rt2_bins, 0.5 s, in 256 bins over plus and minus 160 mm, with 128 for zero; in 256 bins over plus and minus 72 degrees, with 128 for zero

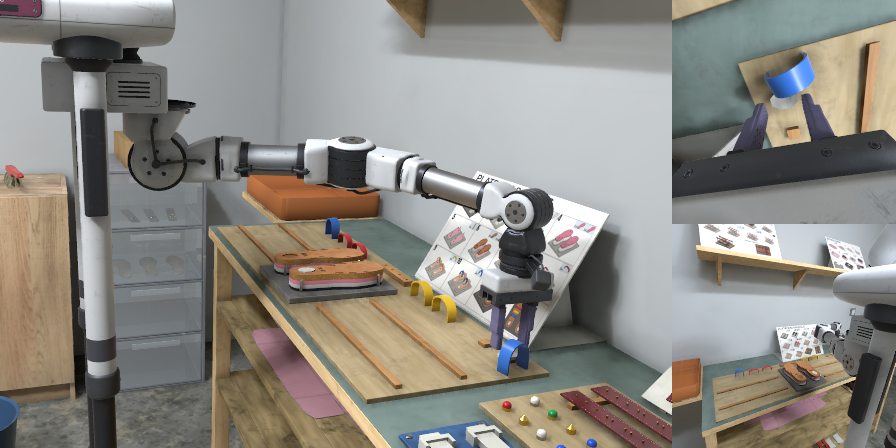R 750 -444 48, -1 -1 -100, -100 1 1, 43. Base. Camera 50 -1341 508, 37 90 -25, 93 -37 6

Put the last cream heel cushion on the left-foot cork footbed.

0 128 128 116 128 128 128 185 128 128 128
